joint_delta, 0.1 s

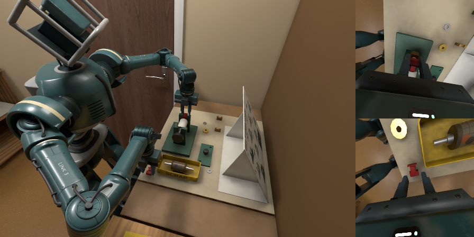R joints 79 40 -95 128 -104 86 4, 321 -115 51, 0 0 -100, 100 -10 0, 34. L joints 86 48 -83 109 -92 95 -35, 435 197 137, 0 1 -100, 100 -10 0, 23. Torso joints 441. Base. Camera 512 -564 715, -12 77 -63, 99 17 2

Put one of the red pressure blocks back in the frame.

R479504487490473481491500 L497500499500497497500511
